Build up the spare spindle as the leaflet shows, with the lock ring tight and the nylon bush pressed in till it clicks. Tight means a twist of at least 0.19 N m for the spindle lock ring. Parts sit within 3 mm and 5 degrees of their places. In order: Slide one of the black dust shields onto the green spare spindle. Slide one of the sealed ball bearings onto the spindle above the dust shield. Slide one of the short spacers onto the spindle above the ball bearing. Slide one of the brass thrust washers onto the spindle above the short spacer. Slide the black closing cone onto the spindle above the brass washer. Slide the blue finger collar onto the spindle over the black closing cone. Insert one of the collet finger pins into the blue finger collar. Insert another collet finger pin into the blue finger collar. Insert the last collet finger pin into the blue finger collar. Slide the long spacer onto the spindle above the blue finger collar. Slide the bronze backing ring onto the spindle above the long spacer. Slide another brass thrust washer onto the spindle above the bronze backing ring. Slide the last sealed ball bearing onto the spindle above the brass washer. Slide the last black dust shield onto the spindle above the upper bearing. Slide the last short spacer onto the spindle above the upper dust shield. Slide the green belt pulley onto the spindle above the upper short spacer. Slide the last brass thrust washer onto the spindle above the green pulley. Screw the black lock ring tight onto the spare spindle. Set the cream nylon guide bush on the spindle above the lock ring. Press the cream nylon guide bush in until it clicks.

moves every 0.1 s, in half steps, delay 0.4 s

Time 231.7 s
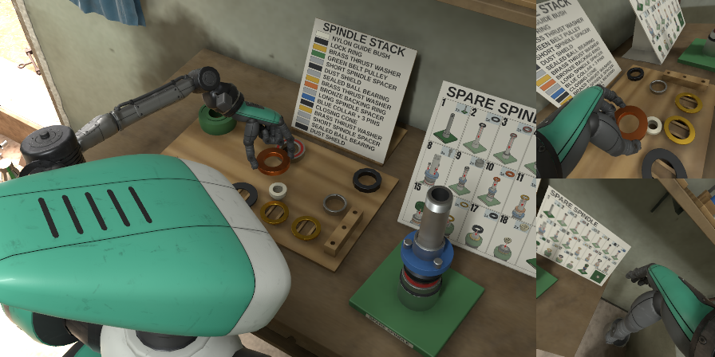C548 R608660363501600501559498581096t515488623i521606624m504606625r487607622l472604602e577672285 L493737485514591460405502470043t515493625i515414626m506455563r490457556l478458551e399695446

L562406434498508499500
L565410431498506499500t502477498
L567414427500506500500
L568420426500508500500
L569422424500508500500
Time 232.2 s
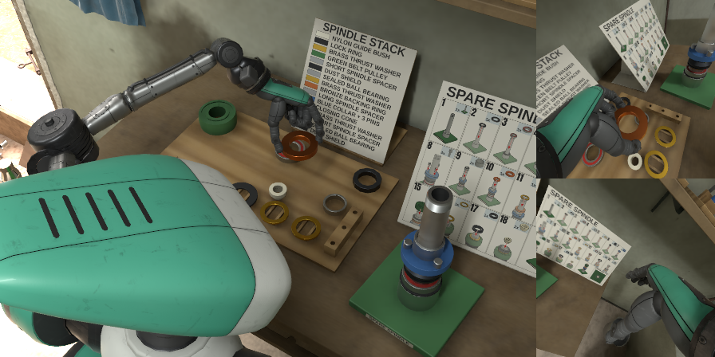C548 R608660363501600501559498581096t515488623i521606624m504606625r487607622l472604602e577672286 L508712470512590459403502476043t515493625i515414626m506455563r490457556l478458551e406688449

L570426422500508500500e568464502
L571428418501508498500e573460498
L572434416500506497500e573462494
L573440412498506499500e575464488
L574446410500508500500
